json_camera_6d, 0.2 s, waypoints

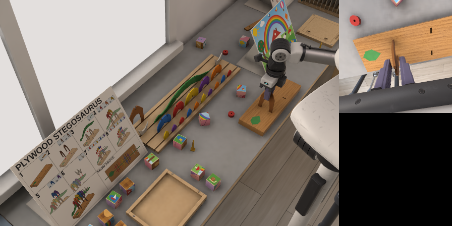R 383 -70 1543, 1 65 76, 62 -60 51, 18. Base. Camera 1232, -1 -66 -75
{"arm": {"position": [0.383, -0.070, 1.543], "rotation": [-0.784, -0.465, 0.410, 0.620, -0.596, 0.509], "gripper": 0.018}, "base": [0.000, 0.000, 0.000]}

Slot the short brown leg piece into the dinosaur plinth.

{"arm": {"position": [0.383, -0.070, 1.543], "rotation": [-0.784, -0.465, 0.410, 0.620, -0.595, 0.511], "gripper": 0.018}, "base": [0.000, 0.000, 0.000]}
